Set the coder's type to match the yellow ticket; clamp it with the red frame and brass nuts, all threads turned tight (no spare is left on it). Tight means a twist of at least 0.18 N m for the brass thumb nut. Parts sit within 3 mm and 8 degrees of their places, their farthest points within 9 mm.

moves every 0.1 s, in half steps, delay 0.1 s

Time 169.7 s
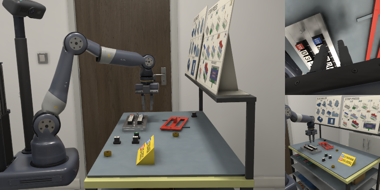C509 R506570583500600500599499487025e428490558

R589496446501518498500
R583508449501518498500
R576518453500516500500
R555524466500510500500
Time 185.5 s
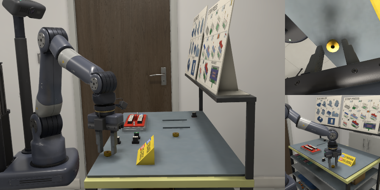C509 R468583473500600499592499460040e414487526

hold
hold
hold
R500500500500500500476
hold
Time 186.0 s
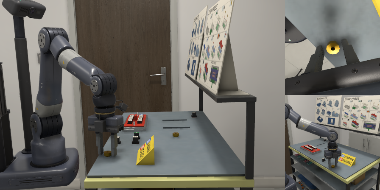C509 R468585473500600499592499461040e414487526

hold
hold
hold
hold
R502486508500494500500
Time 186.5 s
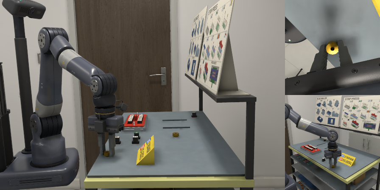C509 R468585473500600499592499461024e414487526

R505464523500486500500
R511452547500470500500
R518452571500452500500
R524458593500438500500
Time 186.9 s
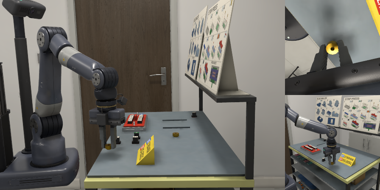C509 R469578478500600499596499472024e411486530

R528464607500430500500
R529470609502428501500
R530472612503426499500
R530478615503424499500
